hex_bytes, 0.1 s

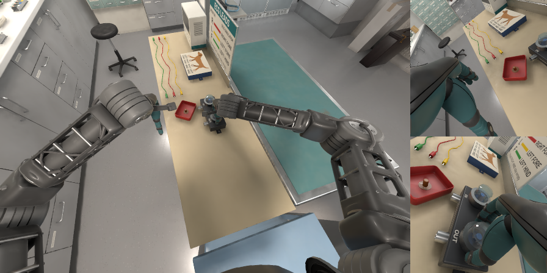R 57 560 407, -1 100 0, -6 0 100, 51, tips 15 13 125, 24 79 126, 6 79 125, -10 42 56. L -171 411 290, 0 100 0, 29 0 -96, 96, tips 15 12 123, 21 -106 124, 4 -106 125, -13 -107 122. Camera 623, 0 89 46, 100 0 0

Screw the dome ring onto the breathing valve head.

8018008007FB80DAA99FC7FD7EA80E80080080080280D80C8008008007FF800800800800800000800800800800800800800800800800800800
